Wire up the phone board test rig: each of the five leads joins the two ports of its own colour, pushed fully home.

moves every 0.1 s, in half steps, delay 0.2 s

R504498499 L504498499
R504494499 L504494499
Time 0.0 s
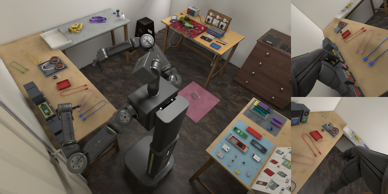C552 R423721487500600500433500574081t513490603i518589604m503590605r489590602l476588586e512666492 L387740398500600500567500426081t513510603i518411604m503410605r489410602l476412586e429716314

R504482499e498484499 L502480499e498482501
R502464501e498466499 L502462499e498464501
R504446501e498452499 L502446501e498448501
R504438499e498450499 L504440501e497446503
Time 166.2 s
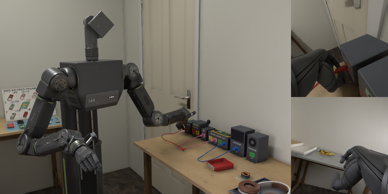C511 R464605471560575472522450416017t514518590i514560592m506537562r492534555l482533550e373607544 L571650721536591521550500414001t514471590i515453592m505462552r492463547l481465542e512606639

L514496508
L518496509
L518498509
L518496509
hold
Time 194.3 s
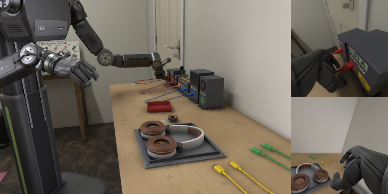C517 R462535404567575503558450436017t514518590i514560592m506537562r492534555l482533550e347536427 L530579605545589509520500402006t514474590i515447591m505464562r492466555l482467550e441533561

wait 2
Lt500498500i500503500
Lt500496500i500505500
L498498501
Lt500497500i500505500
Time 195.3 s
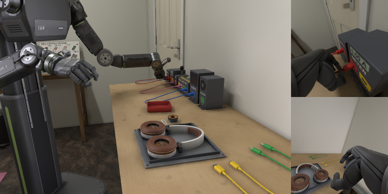C517 R462535404567575503558450436017t514518590i514560592m506537562r492534555l482533550e347536427 L529579605545589509520500402000t514469591i516455592m505464562r492466555l482467550e440533561

Lt500496500i500500499
Lt500500499i500501499
Lt501496497i501506496m500500499r500500499l500500499
Lm500500498r500500498l500500498
Li501506497m500500497
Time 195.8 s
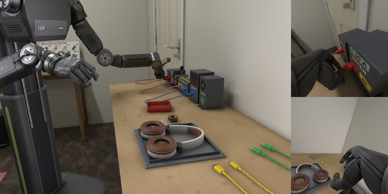C517 R462535404567575503558450436017t514518590i514560592m506537562r492534555l482533550e347536427 L529579605545589509520500402000t514468591i516455592m505464562r492466555l482467550e440533561

Lr500500498l500500498
Lm500500498
hold
L500498500r500499499
L504498501m500500499
L506498500
L510498500
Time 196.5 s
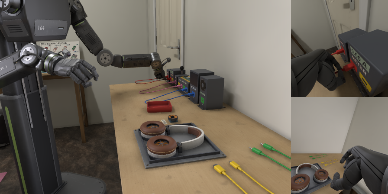C517 R462535404567575502558450436017t514518590i514560592m506537562r492534555l482533550e347536427 L529579605545589509520500402000t515468590i516455592m506463559r492466552l482467547e441533561

L514498501
L516498502m500500501
L516500502
L518500500r500500501
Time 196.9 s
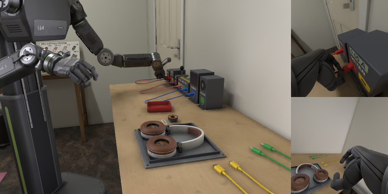C517 R462535404567575503558450436017t514518590i514560592m506537562r492534555l482533550e347536427 L530579605545589509520500402000t512468590i516455592m506463558r492465552l482467547e442532561

L520500501t504495498i501506497
Lt504494498i501507497
Li502508496
hold
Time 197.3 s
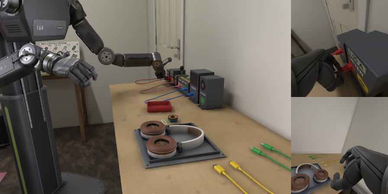C517 R461534404567574503558450436017t514518590i514560592m506537562r492534555l482533550e347536427 L530579605544589509520500402000t511468589i516455592m506463559r492465552l482467547e443531561

Lt504492497i501509495m500500499r500500499
hold
hold
Lt504490496i500510494r500500499l501499499
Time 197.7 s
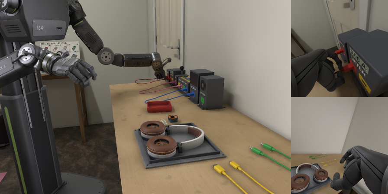C517 R461534404567574503558450436017t514518590i514560592m506537562r492534555l482533550e347536427 L530579605544589509520500402000t512468589i518456591m506463558r492465552l482467547e443531561

hold
L510500500t504495498i500506496m500500501r500500501l501500500
L500500500t504503501i499497499m500500503r500501502l500501502
L492500500500502500500t503509501i498489500m500500504r500501504
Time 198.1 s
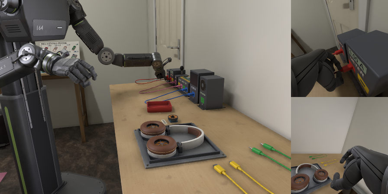C517 R461534404567574503558450436017t514518590i514560592m506537562r492534555l482533550e347536427 L530579605545589509520500402000t511468589i516455591m506463558r492465551l482466546e443531561

L488500499t503510502i498488501l500501502
L486500499i499490501
L486498499i500497500l500500501
Lt500501500
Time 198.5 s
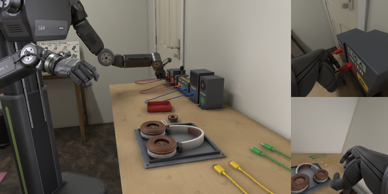C517 R463535404566575502558450436017t514518590i514560592m506537562r492534555l482533550e347536427 L530579605545589509519500402010t514476591i514445592m506464562r492466555l482468549e440533561

L494496499i500501500
L489480495l500500501
L476460488
L464436470502508500500
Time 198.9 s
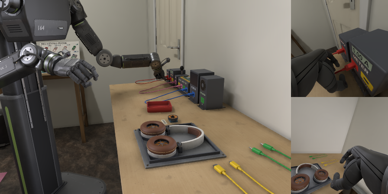C517 R462535404567575502558450436017t514518590i514560592m506537562r492534555l482533550e347536427 L528579605545589509519500402012t514478591i514443592m506464562r492466555l482467550e439534560

L458422453506518500500e443526490
L458418436513534499500e431528497
L463422427517548498500
L467432424517556498500
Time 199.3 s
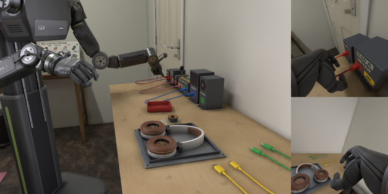C517 R462535404567575502558450436017t514518590i514560592m506537562r492534555l482533550e347536427 L522567599545589508513502401012t514478591i514444592m506464562r492466555l482468550e429538559

L472440423517560496500
L474446423518560494500
L476450424518560492500e437504540
L478454424517560490500
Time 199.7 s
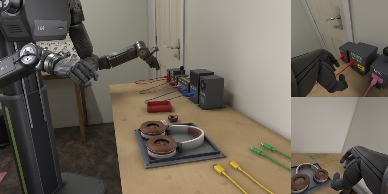C517 R462535404567575503558450436017t514518590i514560592m506537562r492534555l482533550e347536427 L517554584549587501475515404012t514478591i514444592m506464562r492466555l482468550e416541561

L480456423515562489500
L480458423516562487500
L480460421514562485500
L479464420512562484500
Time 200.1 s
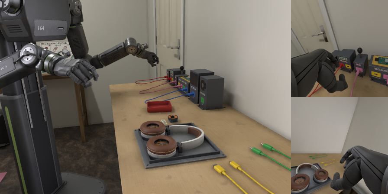C517 R462535404567575503558450436017t514518590i514560592m506537562r492534555l482533550e347536427 L514547572552585492447525419012t514478591i514444592m506464562r492466555l482468550e406541569

L479466419510562484500e472474569
L479468417508562483500e482470574
L478468414507562481500e490468572
L477472410505560481500e499470564
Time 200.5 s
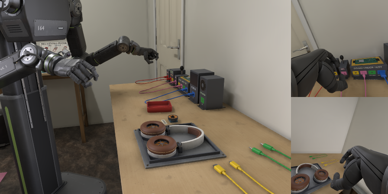C517 R462535404567575503558450436017t514518590i514560592m506537562r492534555l482533550e347536427 L510540557554581479425537446012t514478591i514444592m506464562r492466555l482468550e401537580

L476476405502556482500e507472553
L476482407501546486500
L476486416500532490500
L481492444500518494500
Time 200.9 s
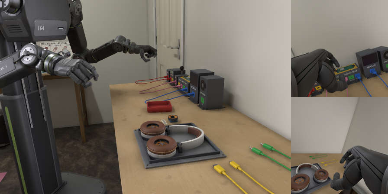C517 R462535404567575502558450436017t514518590i514560592m506537562r492534555l482533550e347536427 L506535538552576462415548478012t514478591i514444592m506464562r492466555l482468550e402533589

hold
hold
hold
hold
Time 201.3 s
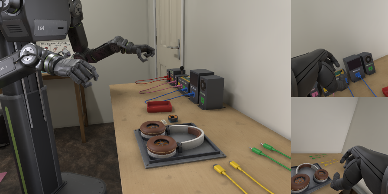C517 R462535404567575503558450436017t514518590i514560592m506537562r492534555l482533550e347536427 L504534531551575458415550485012t514478591i514444592m506464562r492466555l482468550e402533588

hold
hold
B504494507
B510484519
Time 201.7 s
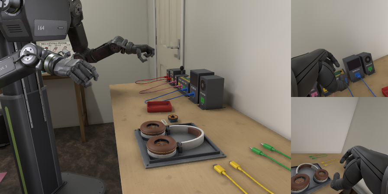C517 R462535404567575503558450436017t514518590i514560592m506537562r492534555l482533550e347536427 L504534531551574457415550485012t514478591i514444592m506464562r492466555l482468550e402533588

B518472532
B524462543
B530454552
B533450558
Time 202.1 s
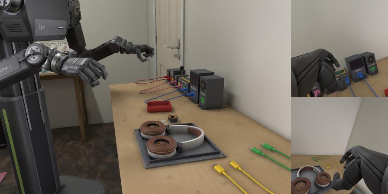C517 R473534401566574508563450441017t514518590i514560592m506537562r492534555l482533550e357536413 L504534531555574462416550478012t514478591i514444592m506464562r492466555l482468550e398533579

B535448561
B534449560
L501500503 B532453556
B528459548
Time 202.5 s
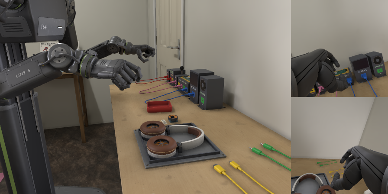C517 R498535395564575520573450453017t514518590i514560592m506537562r492534555l482533550e382536387 L506534528561575472422550463012t514478591i514444592m506464562r492466555l482468550e392533557

B522467539
B514477527
B507489513
B502493507
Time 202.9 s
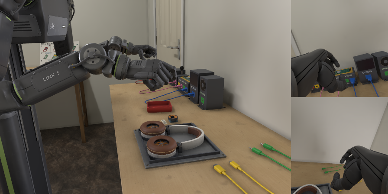C517 R516535394560575528578451462017t514518590i514560592m506537562r492534555l482533550e401536373 L508534527563575480427550454012t514478591i514444592m506464562r492466555l482468550e391533543

B502487513
B504473526
B507460538
B510450547
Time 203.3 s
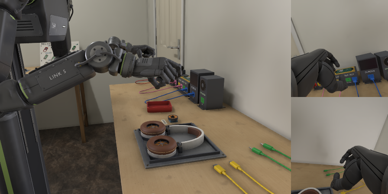C517 R520534396559575530580450467017t514518590i514560592m506537562r492534555l482533550e406536367 L504535528565574483430550449012t514478591i514444592m506464562r492466555l482468550e389533537

B512443554
B513440558
B512440558
B512443555
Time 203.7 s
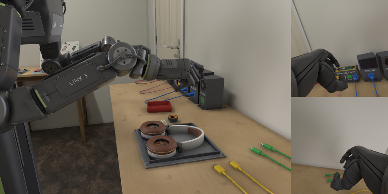C517 R534535391554575539584450478017t514518590i514560592m506537562r492534555l482533550e426536347 L499534520566574493437550440012t514478591i514444592m506464562r492466555l482468550e383533512

B510448549
B509457541
B506468531
B504481519
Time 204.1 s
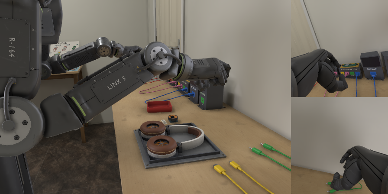C517 R549535391548575547586450491017t514518590i514560592m506537562r492534555l482533550e448536332 L495534513567575503447550432012t514478591i514444592m506464562r492466555l482468550e381533488

hold
hold
hold
hold
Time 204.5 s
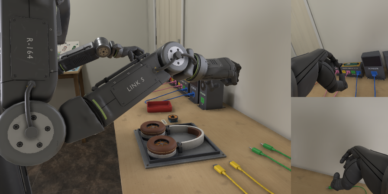C517 R552535392546575548587450494017t514518590i514560592m506537562r492534555l482533550e453536329 L494534512567575505449550430012t514478591i514444592m506464562r492466555l482468550e381533483

hold
hold
hold
hold
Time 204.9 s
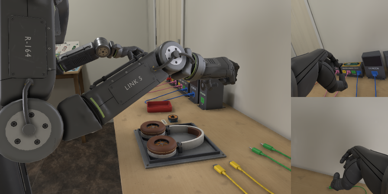C517 R552535392546575548587450494017t514518590i514560592m506537562r492534555l482533550e453536329 L494534512567575505449550430012t514478591i514444592m506464562r492466555l482468550e381533483

R515520493i500499500
R536546482499496503500t500502500i500497499
R560572472501486513500t501509498i502491497m500500499r500500498l500500499
R576582467502474525500t500502500i500498500m499500500r500499500l501500500
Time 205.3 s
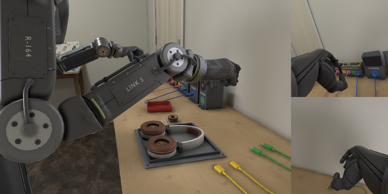C517 R554538391546575548587451495016t514519590i514559591m506537562r492534555l482533550e455536328 L494534512567574505449550430012t514478591i514444592m506464562r492466555l482468550e381533483

R584586464499462536500t501508498i501493498m500500499r500500499l500500499
R582582465497458540500t500497501i499504502m500500501r500500501l500500501
R570568461495462536500
R558554457491472531500
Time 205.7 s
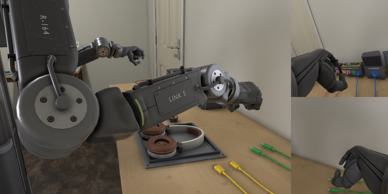C517 R567554388520581555593467515007t514525589i515553590m505537561r492534555l482533549e479520313 L494534512567574505449550430012t514478591i514444592m506464562r492466555l482468550e381533483

R551544456490478525500e588432513
R547546466488476526500
R544556480489470528500
R534562490493470526500
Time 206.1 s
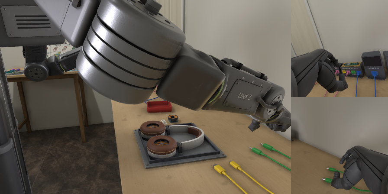C517 R577566380492586551594489533014t514521590i514558592m505537562r492534555l482533550e497505313 L494534512567574505449550430012t514478591i514444592m506464562r492466555l482468550e381533483

R523560495495478518500
R511544498495486510500
R502524499
hold
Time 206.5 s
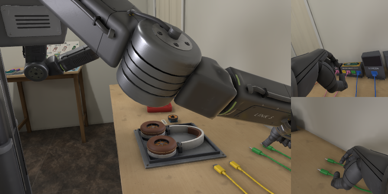C517 R581575379476585546589500546014t514521590i514558592m505537562r492534555l482533550e505511328 L494534512566575505449550430012t514478591i514444592m506464562r492466555l482468550e381533483

hold
hold
hold
hold
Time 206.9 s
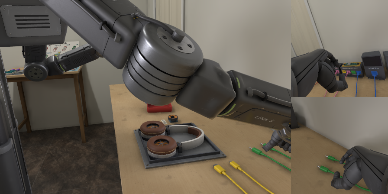C517 R581576379476586545589500546014t514521590i514558592m505537562r492534555l482533550e505512330 L494534512567575505449550430012t514478591i514444592m506464562r492466555l482468550e381533483

hold
R497496502
hold
hold
hold
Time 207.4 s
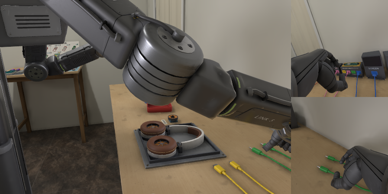C517 R581576379476586545589500546014t514521590i514558592m505537562r492534555l482533550e505512329 L494534512567574505449550430012t514478591i514444592m506464562r492466555l482468550e381533483

R491504515
R485512528
R478522537500502500500
R478530537
R481536531
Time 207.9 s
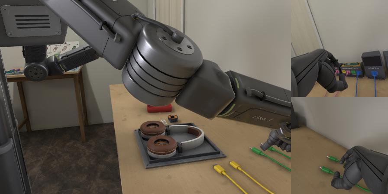C517 R579578383476586545589500546014t514521590i514558592m505537562r492534555l482533550e505513330 L494534512567575505449550430012t514478591i514444592m506464562r492466555l482468550e381533483

R488536522
R493532511
R496524505
hold
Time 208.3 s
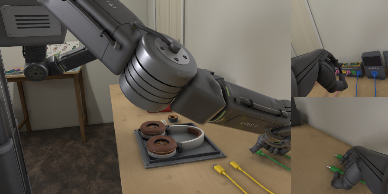C517 R577585387476586546589500545014t514521590i514558592m505537562r492534555l482533550e504516334 L494534512567575505449550430012t514478591i514444592m506464562r492466555l482468550e381533483

hold
hold
Rt500503500i500497500
Rt501505500i501495500
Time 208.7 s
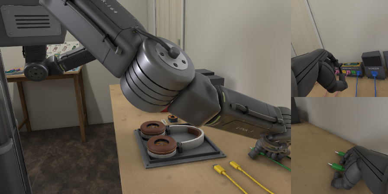C517 R577586387477586546589500545014t514521590i514558592m505537562r492534555l482533550e504517336 L494534512567574505449550430012t514478591i514444592m506464562r492466555l482468550e381533483

hold
Rt500503500i500495500
Ri500495500
Rt499502500i500495500
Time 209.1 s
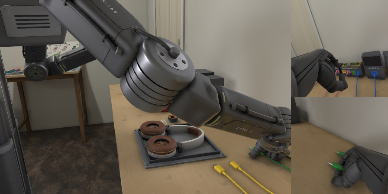C517 R577586387476586546589500545007t515525590i515553592m505537562r492534555l482533550e504517336 L494534512567574505449550430012t514478591i514444592m506464562r492466555l482468550e381533483

Rt500502500
R497500499t500503500i500498500
Rt500503498i501495498
Rt502515491i504484490m500500498r500500498l500500498
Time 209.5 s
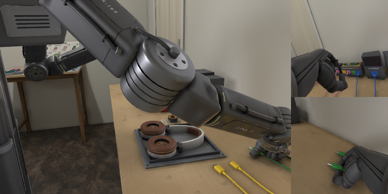C517 R577586387476586546589500545003t515527591i515549592m505537562r492534555l482533550e504517336 L494534512567574505449550430012t514478591i514444592m506464562r492466555l482468550e381533483

Rt504524483i506477481m500500497l501500498
Rt503521487i505480485r500500497l501500498
Rt502516491i504484489m500500497l501501498
Rt501512494i503488493r500500498
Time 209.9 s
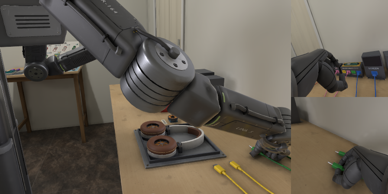C517 R577586387476586546589500545000t515529590i516546591m506537559r492534553l483533548e504517336 L494534512567574505449550430012t514478591i514444592m506464562r492466555l482468550e381533483

Rt500507497i502492496m500500497r500500498l500500498
Rt500506497i501493496r500500498l500500498
Rt500505498i501494497m500500497r500500498
Rr500500498l500500498
